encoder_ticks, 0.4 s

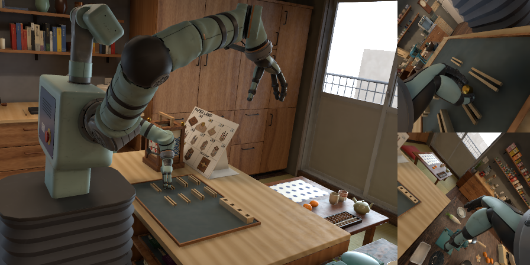R joints 36 129 -9 104 145 -81 41, 380 -408 525, 0 0 -100, 100 0 0, 81, tips 13 -10 103, 18 89 104, 3 89 105. L joints 52 53 -70 83 129 -66 -65, 427 185 20, 0 0 -100, 27 96 0, 27, tips 13 -20 104, 18 -59 105, 3 -61 105. Torso joints 305. Base. Camera -251 -1069 664, 53 80 -27, 84 -53 8
2457,3517,1948,3232,3701,1122,2510,81,13,-10,103,18,89,104,3,89,105,2639,2646,1247,2987,3520,1292,1307,27,13,-20,104,18,-59,105,3,-61,105,305,0,0,2048

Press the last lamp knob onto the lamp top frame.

2457,3517,1948,3232,3701,1122,2510,81,13,-10,103,18,89,104,3,89,105,2639,2645,1248,2982,3520,1291,1304,29,13,-18,104,18,-60,105,3,-60,105,305,0,0,2048
